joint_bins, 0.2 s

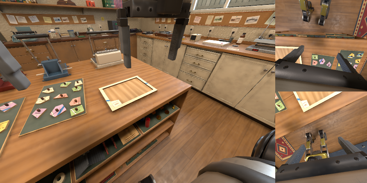R joints 152 40 -109 108 -40 99 -116, 305 -154 331, 0 0 -100, 0 -100 0, 110. L joints 149 40 -107 108 139 -99 65, 309 146 325, 0 0 -100, 0 100 0, 110. Torso joints 296. Base. Head -24 38. Camera 119 -35 402, 72 -32 -62, -40 -91 0

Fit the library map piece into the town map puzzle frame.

128 128 128 128 128 128 128 255 128 127 128 127 128 128 128 255 128 134 128 103 128 128
